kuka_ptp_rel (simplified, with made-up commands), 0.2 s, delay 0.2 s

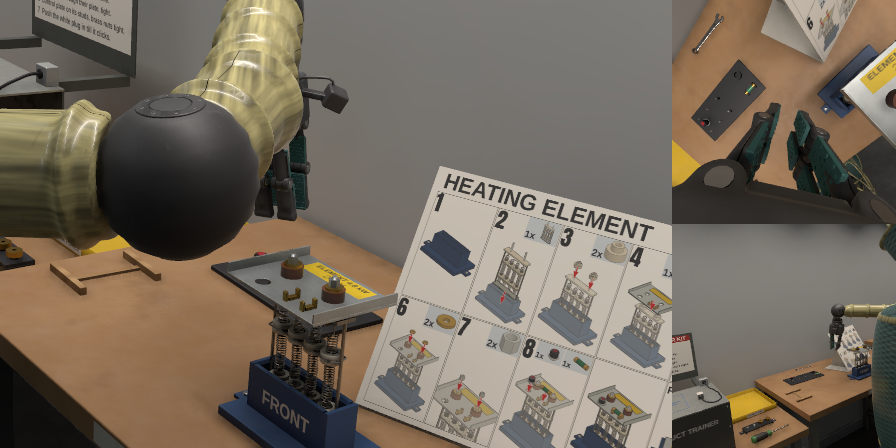R joints 98 44 91 104 89 89 114, 772 -150 219, 18 3 -98, -79 -60 -16, 21. Torso joints 596. Camera 169 -1254 646, 49 80 -34, 86 -50 9

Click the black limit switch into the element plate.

PTP_REL {A1 -1.07, A2 -2.60, A3 -0.03, A4 -1.17, A5 -2.87, A6 -2.22, A7 -5.90}
GRIP(24.3)
SET_torso({t1 -1.6})
